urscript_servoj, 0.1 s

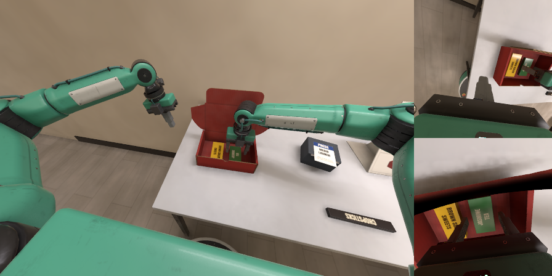R joints 95 22 -104 99 -88 77 -106, 556 -31 43, 0 1 -100, 4 -100 -1, 71. L joints 90 59 -80 111 102 -87 56, 538 254 169, 1 -26 -97, 5 -96 26, 0. Torso joints 509. Base. Camera 135 18 541, 68 14 -72, 21 -98 0
servoj([1.6499, 0.3793, -1.8122, 1.7263, -1.5274, 1.3406, -1.8481]) # right
rq_move(91) # right
servoj([1.5691, 1.0336, -1.3938, 1.9434, 1.7799, -1.5176, 0.9714]) # left
rq_move(255) # left
set_torso([0.509])
set_base([0.000, 0.000, 0.0000])

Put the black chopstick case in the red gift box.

servoj([1.7287, 0.4026, -1.7766, 1.7522, -1.4471, 1.3966, -1.8401]) # right
servoj([1.5683, 1.0334, -1.3944, 1.9438, 1.7788, -1.5167, 0.9717]) # left
set_base([0.000, 0.000, 0.0001])
